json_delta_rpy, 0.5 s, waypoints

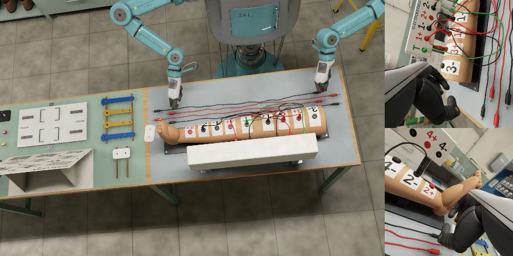R 379 -373 126, 28 -3 -96, 90 -33 27, 8, tips 18 31 106, 18 64 108, 6 44 74. L 395 271 165, 22 36 -91, -86 51 0, 8, tips 17 -30 106, 18 -64 107, 7 -43 74. Base. Camera 1070 -141 1808, -32 -10 -94, 8 99 -13

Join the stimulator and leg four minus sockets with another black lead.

{"right": {"position": {"x": -25.0, "y": -109.6, "z": -57.1}, "rotation": {"roll": -22.6, "pitch": 20.4, "yaw": 11.6}, "thumb": {"thumb_x": -0.1, "thumb_y": -0.3, "thumb_z": -0.5}, "index": {"index_x": 0.0, "index_y": 0.2, "index_z": -0.7}, "middle": {"middle_x": -0.1, "middle_y": -0.3, "middle_z": -0.2}}, "left": {"position": {"x": -35.8, "y": 0.7, "z": -94.0}, "rotation": {"roll": 1.7, "pitch": -0.9, "yaw": 27.5}, "thumb": {"thumb_x": -0.1, "thumb_y": 0.2, "thumb_z": 0.0}, "index": {"index_x": -0.4, "index_y": 0.3, "index_z": -0.2}, "middle": {"middle_x": 0.0, "middle_y": 0.0, "middle_z": 0.1}}}
